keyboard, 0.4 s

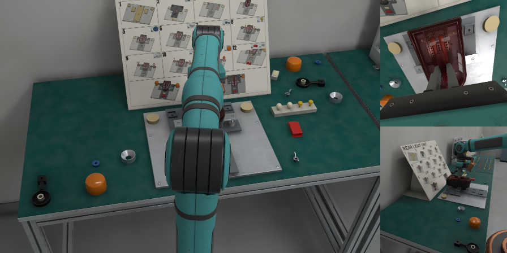R 58 901 1095, 0 100 0, 98 0 19, 16. Base. Camera 1035, 1 68 73, 100 -1 0

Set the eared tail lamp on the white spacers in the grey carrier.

> f21 x15
